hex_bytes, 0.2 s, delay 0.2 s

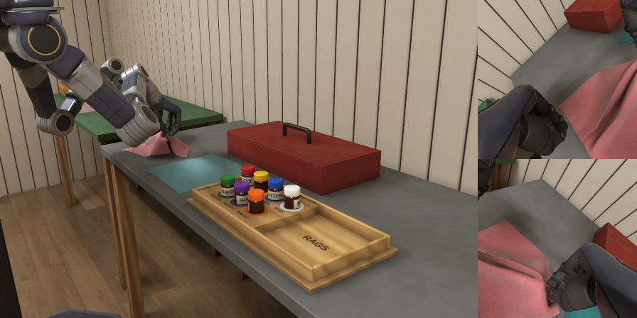R -261 383 1488, -4 100 7, 77 -1 64, 0, tips 16 37 125, 21 50 126, 4 50 125, -13 47 122, -27 49 109. L -355 384 1663, 4 100 -7, -96 1 -29, 0, tips 14 -38 123, 21 -45 124, 4 -44 124, -12 -47 122, -27 -49 110. Base. Camera 474, -1 32 95, 100 4 0

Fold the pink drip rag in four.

8008017FB800800800FFF8008008008008008008008008008008008008008008007FE7FA7F9800800800FFF8008008008027E98087FE7E68078007E68007FF7E6800800800800
